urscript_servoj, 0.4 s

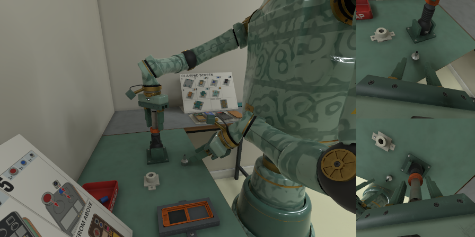R joints 70 19 -82 84 101 -107 -134, 475 -68 135, 0 0 -100, 78 -62 0, 50. L joints 31 31 -92 117 -1 -78 -82, 326 19 52, 68 -36 -64, -46 -89 0, 46. Torso joints 408. Base. Camera 400 539 374, -2 -94 -33, -100 3 -2
servoj([1.2156, 0.3255, -1.4235, 1.4674, 1.7605, -1.8620, -2.3304]) # right
rq_move(138) # right
servoj([0.5331, 0.5436, -1.6111, 2.0393, -0.0203, -1.3589, -1.4365]) # left
rq_move(148) # left
set_torso([0.408])
set_base([0.000, 0.000, 0.0000])

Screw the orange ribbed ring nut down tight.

servoj([1.2010, 0.3217, -1.4240, 1.4540, 1.7396, -1.8463, -2.3452]) # right
set_base([0.000, 0.000, -0.0001])
